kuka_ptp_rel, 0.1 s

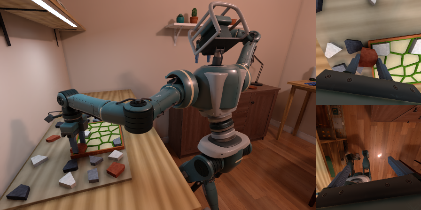R joints -12 137 46 103 -39 99 -138, 340 -241 360, 0 0 -100, 0 -100 0, 110. L joints 92 124 -89 95 -91 93 26, 145 661 78, 0 1 -100, 82 -57 0, 48. Torso joints 350. Base. Camera -488 663 462, 80 -49 -36, -53 -85 -1

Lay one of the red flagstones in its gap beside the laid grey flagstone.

R: PTP_REL {A1 0.05, A2 0.16, A3 0.10, A4 -0.34, A5 0.14, A6 0.26, A7 -0.08}
L: PTP_REL {A1 0.65, A2 1.42, A3 0.29, A4 4.75, A5 0.64, A6 0.74, A7 7.52}
L: GRIP(39.7)
SET_torso({t1 -1.9})
